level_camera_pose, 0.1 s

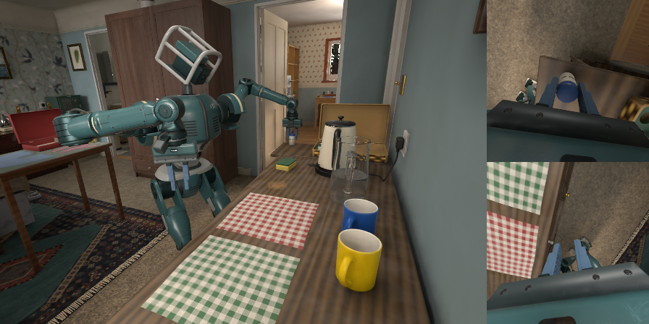R -187 281 645, 1 100 -1, -99 1 -10, 25. L 289 368 1521, 4 99 12, 91 1 -42, 37. Base. Camera 413, -1 32 95, 100 4 0
R453570411501600499401501490025 L572592630504599512591501458037 B500500500

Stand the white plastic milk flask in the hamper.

L572592630504599512591501458035
